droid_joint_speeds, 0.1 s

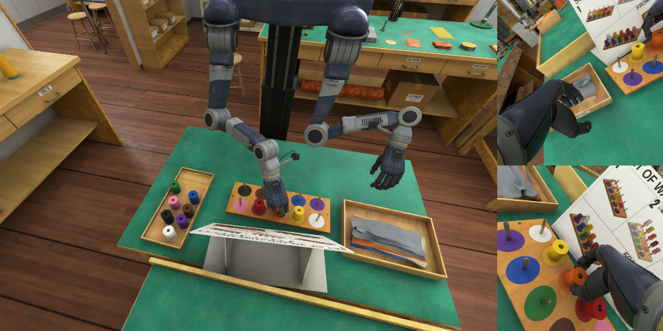R joints -4 28 -49 77 8 -61 25, 477 98 66, -1 4 -100, 87 50 1, 31, tips 15 22 124, 24 67 126, 6 68 125, -10 43 56, -22 42 51. L joints 2 25 74 109 15 -111 -67, 327 425 151, 0 -12 -99, -100 0 0, 47, tips 15 -16 124, 21 -78 125, 4 -78 125, -13 -78 122, -28 -80 109. Torso joints 674. Base. Camera 924 78 836, -62 -14 -77, -22 98 0

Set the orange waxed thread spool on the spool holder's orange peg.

[0.00, 0.00, 0.00, 0.00, 0.00, 0.00, 0.00, 0.84, -0.005, -0.061, 0.010, 0.014, 0.050, 0.014, 0.005, 0.017, 0.017, 0.000, 0.000, 0.000, 0.000, 0.000, 0.000, 0.00, 0.00, 0.00, 0.00, 0.00, 0.00, 0.00, 0.52, 0.000, 0.000, 0.000, 0.000, 0.000, 0.000, 0.000, 0.000, 0.000, 0.000, 0.000, 0.000, 0.000, 0.000, 0.000, 0.000, 0.000, 0.000, 0.00]
